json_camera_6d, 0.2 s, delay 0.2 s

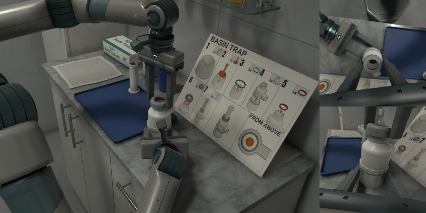R -2 80 1040, -10 -24 97, 99 -4 10, 71. L 0 -20 976, -2 84 54, -76 -37 54, 64. Base. Camera 660, 2 -84 -54
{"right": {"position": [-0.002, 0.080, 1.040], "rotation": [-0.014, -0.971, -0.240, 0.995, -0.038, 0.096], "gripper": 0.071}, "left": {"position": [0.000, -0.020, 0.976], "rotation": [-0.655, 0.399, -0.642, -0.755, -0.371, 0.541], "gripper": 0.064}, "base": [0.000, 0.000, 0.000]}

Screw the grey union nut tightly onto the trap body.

{"right": {"position": [-0.002, 0.080, 1.040], "rotation": [-0.013, -0.971, -0.239, 0.995, -0.037, 0.095], "gripper": 0.061}, "left": {"position": [0.000, -0.020, 0.975], "rotation": [0.280, 0.525, -0.803, -0.960, 0.134, -0.247], "gripper": 0.064}, "base": [0.000, 0.000, 0.000]}
